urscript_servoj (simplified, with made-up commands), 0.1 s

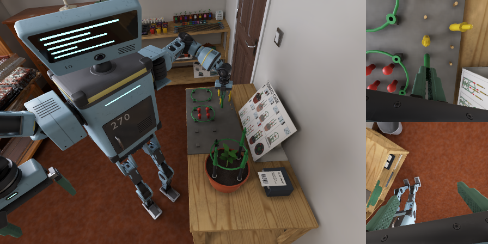R joints -7 135 29 94 134 -94 23, 374 -375 558, 3 0 -100, 0 -100 0, 110. L joints 97 115 -118 101 -96 63 -72, 146 654 119, 0 0 -100, 87 50 0, 6. Torso joints 522. Base. Camera 730 -242 973, -53 45 -72, 71 70 -9
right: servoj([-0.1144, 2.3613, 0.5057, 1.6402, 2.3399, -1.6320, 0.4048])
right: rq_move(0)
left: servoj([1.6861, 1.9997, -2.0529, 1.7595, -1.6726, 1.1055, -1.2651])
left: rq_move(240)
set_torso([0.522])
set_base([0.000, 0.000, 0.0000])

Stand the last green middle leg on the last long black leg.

right: servoj([-0.1112, 2.3601, 0.5056, 1.6406, 2.3396, -1.6331, 0.4047])
left: servoj([1.6872, 2.0390, -1.9500, 1.8195, -1.6718, 1.2115, -1.2499])
left: rq_move(254)
set_base([0.000, 0.000, 0.0001])
